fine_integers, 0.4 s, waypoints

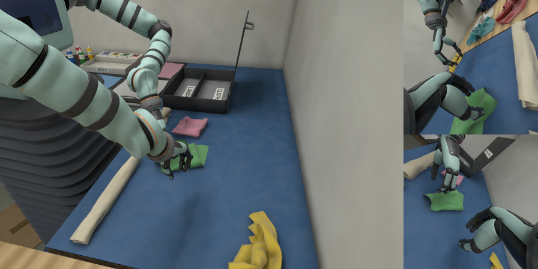R 490 -121 102, 0 0 -100, 41 91 0, 26, tips 13 20 105, 18 59 106, 3 58 105. L 386 2 71, 2 -2 -100, -74 67 -3, 37, tips 13 -15 105, 18 -64 105, 3 -64 105. Base. Camera 662 -528 527, -21 79 -58, 97 25 0
48958,-12118,10212,6524,30703,22,2623,1274,1980,10459,1755,5883,10568,337,5841,10507,38635,196,7143,-12727,28590,-465,3665,1271,-1467,10477,1772,-6396,10528,315,-6389,10544,0,0,0

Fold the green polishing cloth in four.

48952,-12091,10204,6283,30704,74,2618,1293,1993,10457,1758,5779,10476,334,5863,10474,38170,-744,6818,-13162,28342,-558,3796,1280,-1422,10477,1767,-6267,10524,317,-6308,10537,16,1,-1
